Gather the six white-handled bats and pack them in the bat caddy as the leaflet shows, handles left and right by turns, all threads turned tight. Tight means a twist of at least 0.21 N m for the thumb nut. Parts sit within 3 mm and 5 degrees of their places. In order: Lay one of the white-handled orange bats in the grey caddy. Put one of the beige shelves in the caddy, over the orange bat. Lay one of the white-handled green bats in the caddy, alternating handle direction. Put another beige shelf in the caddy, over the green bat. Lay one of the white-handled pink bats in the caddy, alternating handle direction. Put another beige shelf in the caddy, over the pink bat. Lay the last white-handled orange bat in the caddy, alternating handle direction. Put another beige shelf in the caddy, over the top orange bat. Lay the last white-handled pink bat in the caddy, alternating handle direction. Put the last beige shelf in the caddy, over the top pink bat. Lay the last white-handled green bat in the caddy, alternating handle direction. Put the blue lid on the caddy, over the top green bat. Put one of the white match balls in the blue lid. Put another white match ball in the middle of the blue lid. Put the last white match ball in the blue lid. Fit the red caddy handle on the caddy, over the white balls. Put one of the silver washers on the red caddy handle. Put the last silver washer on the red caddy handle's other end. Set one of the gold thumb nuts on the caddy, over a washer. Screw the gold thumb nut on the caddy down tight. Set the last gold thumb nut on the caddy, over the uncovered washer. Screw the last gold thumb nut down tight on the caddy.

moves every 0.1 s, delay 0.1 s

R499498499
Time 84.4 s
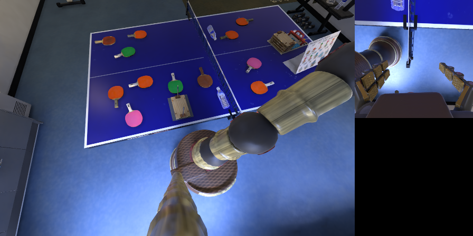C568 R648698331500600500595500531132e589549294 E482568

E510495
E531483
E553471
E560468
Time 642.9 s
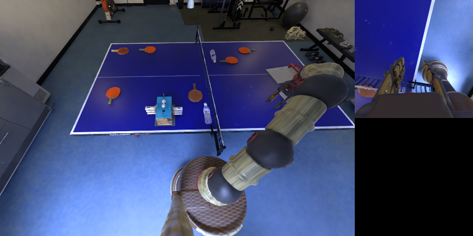C561 R675679381500600500527500404054e605572310 E497560

B491468508
B490465508
B490463508
B489461509
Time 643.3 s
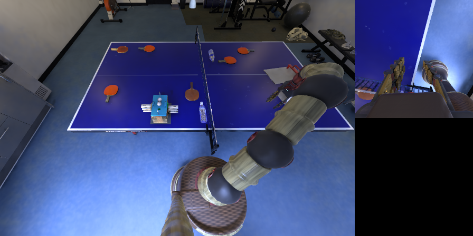C561 R675679381500600500527500404054e604572310 E497560

B489460510
B488458510
B488456510
B487454511
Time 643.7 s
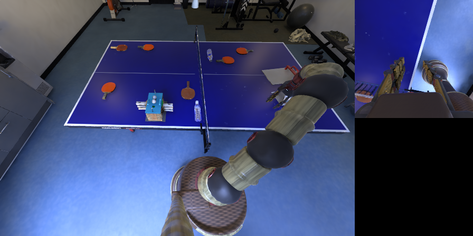C561 R675679381500600500527500404054e604572310 E497560

B487453511
B487452511
B487451511
B486449512
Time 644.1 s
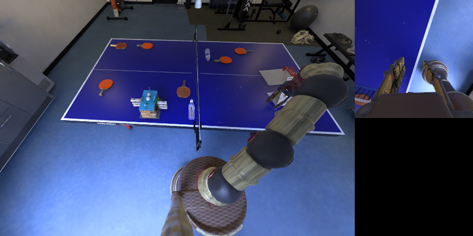C560 R675679381500600500527500404054e603572310 E497560

B485448512
B485448512
B486447513
B486447513
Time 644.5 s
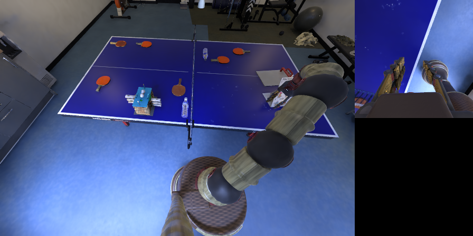C560 R675679381500600500527500404054e603572310 E497560

B485446513
B485446513
B485446513
B485446512
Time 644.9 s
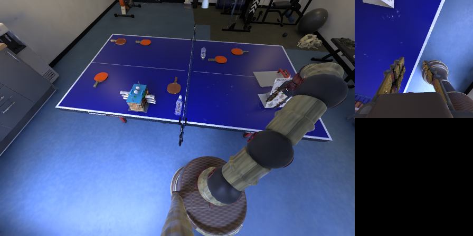C560 R675679381500600500527500404054e603572310 E497560

B485446512
B485446513
B485446513
R499498499 B486447512
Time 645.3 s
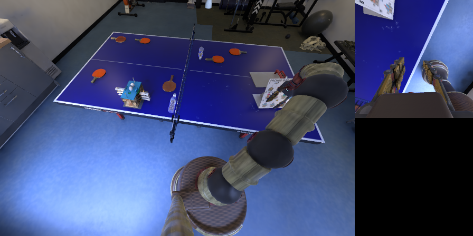C560 R674679381500600500527500404054e603572310 E497560

B486448512
B486449512
B486450512
B486451512
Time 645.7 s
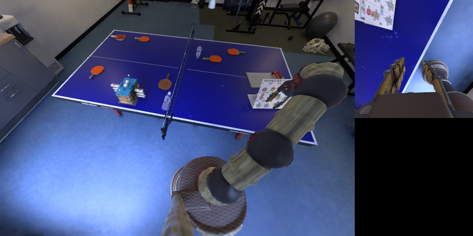C560 R674679381500600500527500404054e603572310 E497560

B487452511
B487453511
B487454511
B488456510
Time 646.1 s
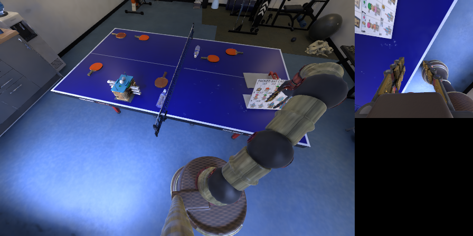C560 R674679381500600500527500404054e603572310 E497560

B489458510
B489460509
B489462509
B490464509
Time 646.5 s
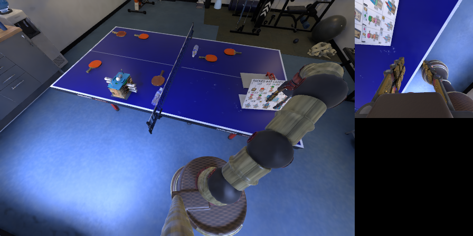C560 R674680381500600500527500404054e603572310 E497560

B490466508
B491468507
B492470507
B492472507
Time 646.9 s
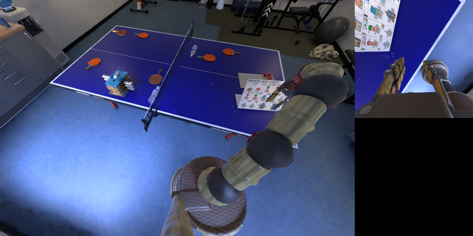C560 R674679381500600500527500404054e604572310 E497560

B493475506
B494478505
B494480505
B495482504
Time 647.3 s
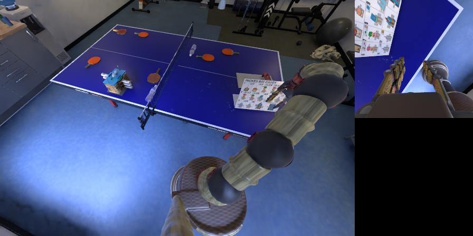C560 R674679381499600500527500404054e604572310 E497560

B496485503
B497488503
B497491503
B498493502
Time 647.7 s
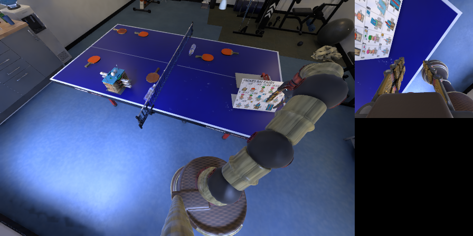C560 R674680381499600500527500404054e605572310 E497560

B499496501
hold
hold
hold
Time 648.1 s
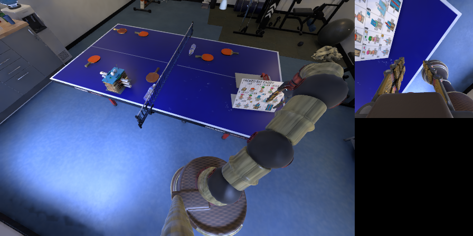C560 R674679381499600500527500404054e605572310 E497560

hold
hold
B500499500
B499497501
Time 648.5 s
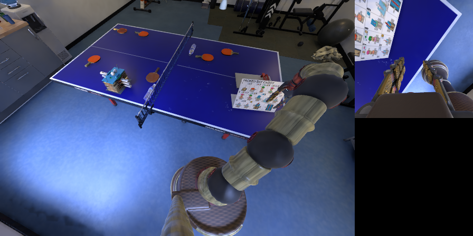C560 R675679381500600500527500404054e606572310 E497560

B498495502
B498492502
B497489502
B496486503
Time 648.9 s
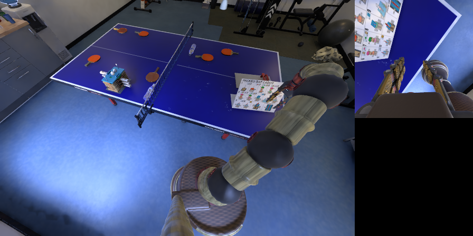C560 R675679381500600500527500404054e606572310 E497560

B496483504
B495481505
B494478506
B494476506
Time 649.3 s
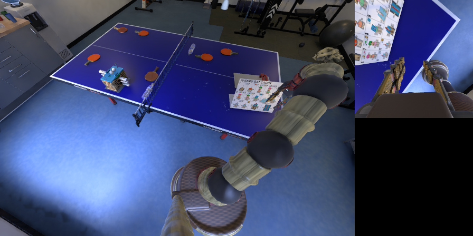C561 R675680381500600500527500404054e605572310 E497560

B493473507
B492471508
B492468508
B491466508
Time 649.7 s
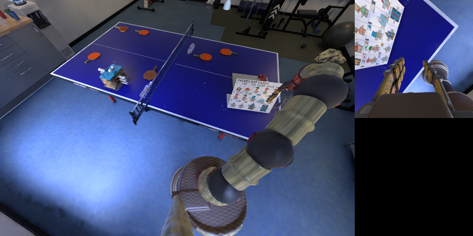C560 R675679381500600500527500404054e605572310 E497560

B490464509
B490462510
B490460510
B489458510
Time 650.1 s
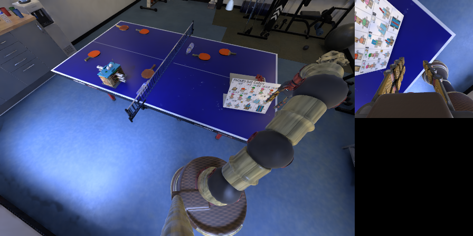C560 R675679381500600500527500404054e604572310 E497560

B488456511
B488454512
B488453512
B488452512
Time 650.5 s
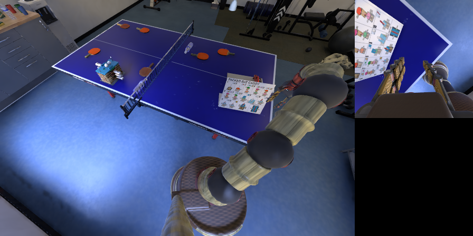C560 R675679381500600500527500404054e604572310 E497560

B487450512
B487449513
B487448513
B486447513
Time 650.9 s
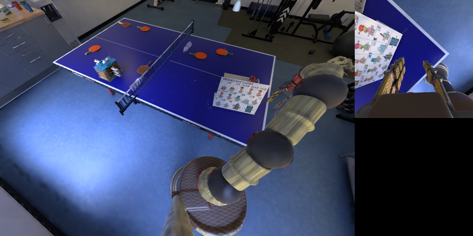C560 R675679381500600500527500404054e603572310 E497560

B486446514
B486446514
B486445514
B486445514
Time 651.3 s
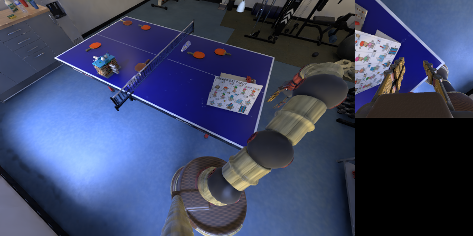C560 R675679381500600500527500404054e603572310 E497560

B486445514
B486445514
B486444514
B485444514
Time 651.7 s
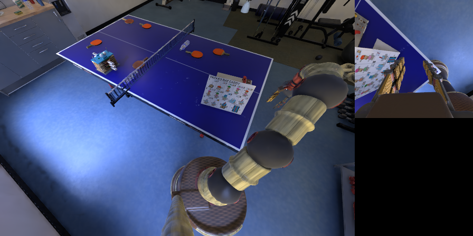C560 R675679381500600500527500404054e603572310 E497560

B485445514
B486446513
B487447513
B487448513
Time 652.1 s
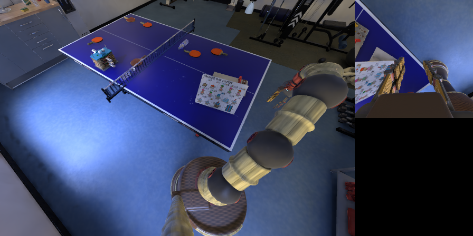C560 R674679381500600500527500404054e603572311 E497560

B487448513
B487449513
B487450513
B487452512
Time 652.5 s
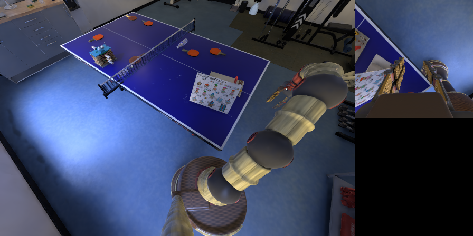C560 R674680381500600500527500404054e603572310 E497560

B488453512
B488455511
B489457511
B489458511
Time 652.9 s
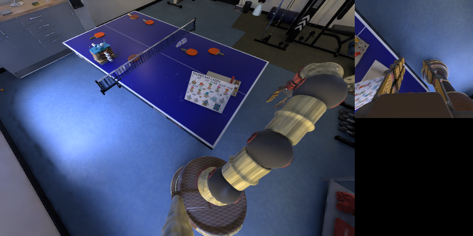C560 R674680381500600500527500404054e603572310 E497560

B489460510
B490462509
B491464509
B491466509
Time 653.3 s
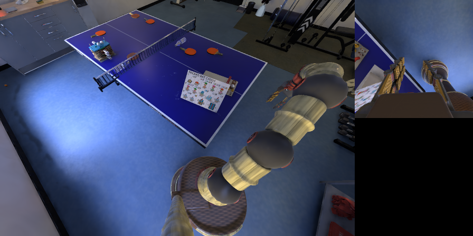C560 R674679381500600500527500404054e603572310 E497560

B492469508
B493471507
B493474507
B494476506
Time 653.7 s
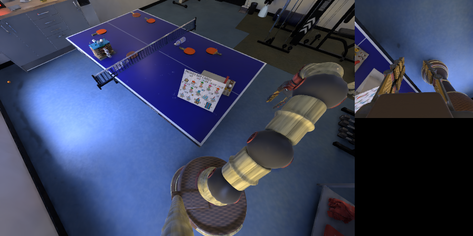C560 R674679381500600500527500404054e604572310 E497560

B494479505
B495481505
B496484504
B497487503
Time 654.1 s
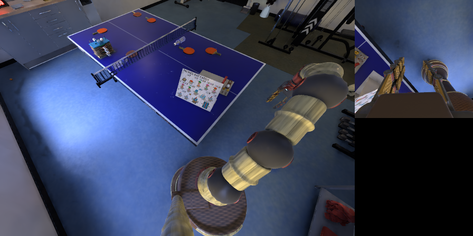C560 R674679381500600500527500404054e604572310 E497560

B497489503
B498492503
B498495502
hold
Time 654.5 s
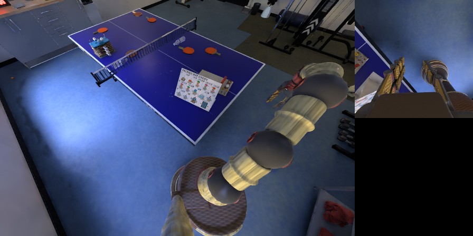C560 R674680381499600500527500404054e605572310 E497560

B501496502
B502491508
B503483516
B505475523
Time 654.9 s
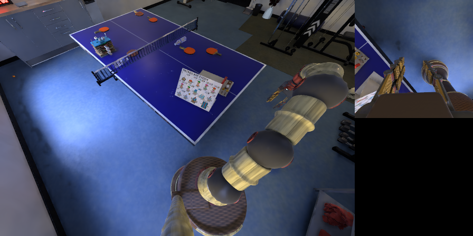C560 R675679381500600500527500404054e607572310 E497560

B507468530
B508461537
B509455542
B511450547
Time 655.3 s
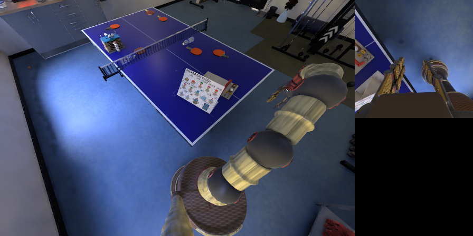C560 R675680381499600500527500404054e605573309 E497560

B513445552
B513441556
B514438558
B515436559
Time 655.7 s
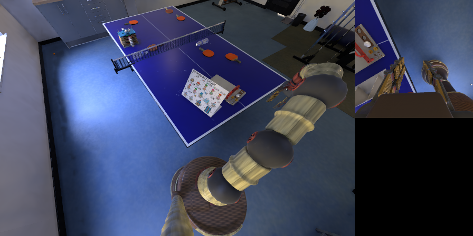C560 R675680381500600500527500404054e604573309 E497560

B515435561
B515435561
B515436560
B514439558
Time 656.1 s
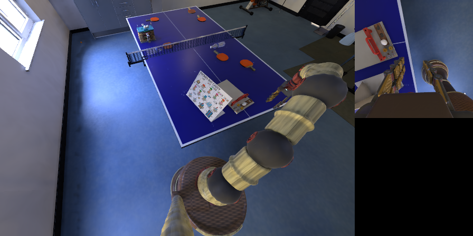C560 R674680381500600500527500404054e603572308 E497560

B513441556
B512445552
B511449547
B510455542
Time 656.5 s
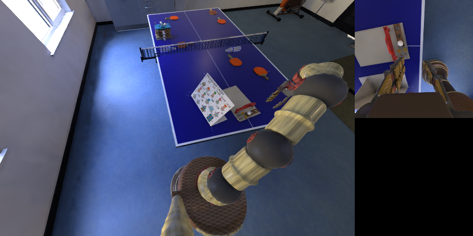C560 R674680381500600500527500404054e603572308 E497560

B509461537
B507467531
B505474524
B503482516
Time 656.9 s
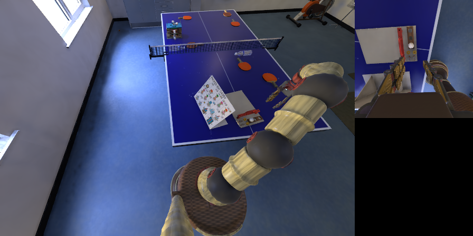C561 R674680381500600500527500404054e603572309 E497560

B502490509
hold
hold
hold
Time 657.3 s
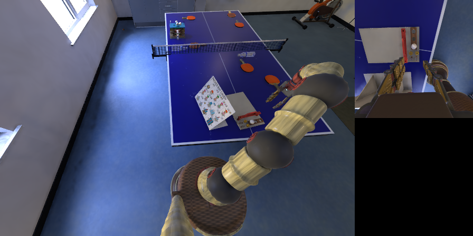C561 R674679381500600500527500404054e604571310 E497560

hold
hold
R500504499
R500510499
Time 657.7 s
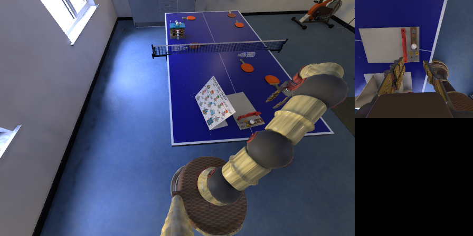C560 R675680381499600500527500404054e606572310 E497560

R502520498
R504529499500501500500
R504539499
R505545499
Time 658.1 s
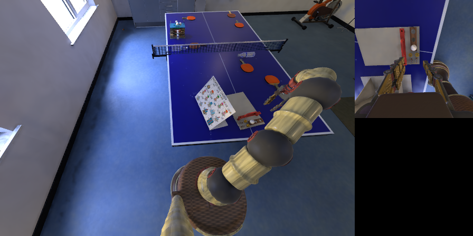C560 R676691381499600500526500403054e608577312 E497560

R504547499501501499500
R502547498
R501547498
R501547499
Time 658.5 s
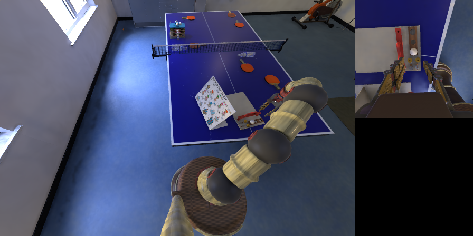C561 R678712381499600500525500403054e613588316 E497560

R500548499
R499547499
R499541499
R499534499
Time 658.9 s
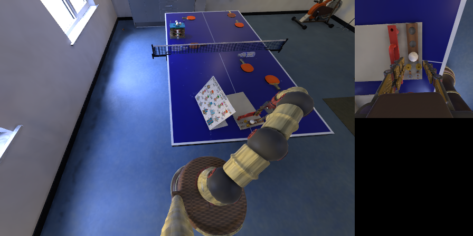C561 R678733381499600500525500403054e617601319 E497560

R499523499
R498514498
R499505499
hold
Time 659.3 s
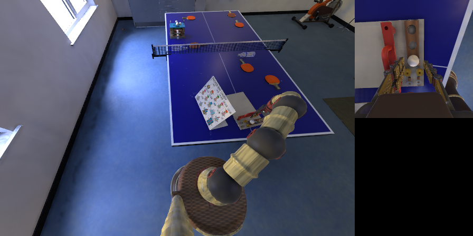C561 R678743381500600500525500403054e619609321 E497560

hold
hold
R498499499
R498500499
R498501499
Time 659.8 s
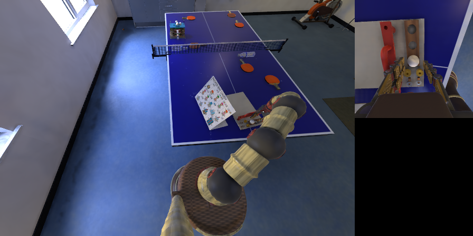C561 R678744381500600500525500403054e619610321 E497560

R498502500
R497503500
R498503500
R499503499
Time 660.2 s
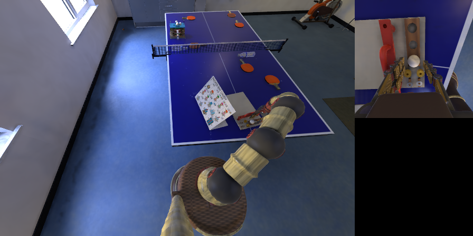C561 R677746381500600500525500403054e619611322 E497560

R499503499
R499503499
R499503499
R499503499
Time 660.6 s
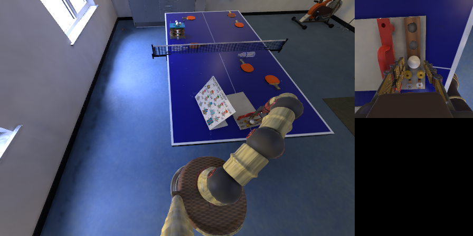C561 R678748381500600500525500403054e619613322 E497560

R499504499
R499503499
R499503498
R499503499
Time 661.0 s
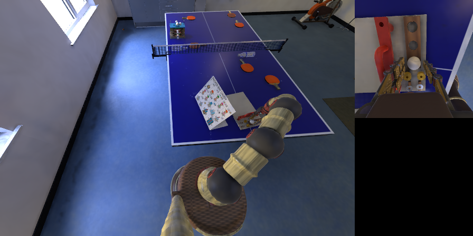C561 R677750381500600500525500403054e619614322 E497560

R499503499
R499501499
hold
R499498498500500500481
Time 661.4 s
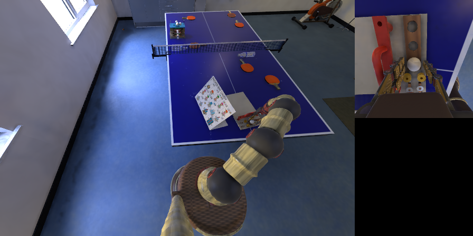C561 R677752381500600500525500403054e619616323 E497560

hold
R499498499
hold
hold
hold
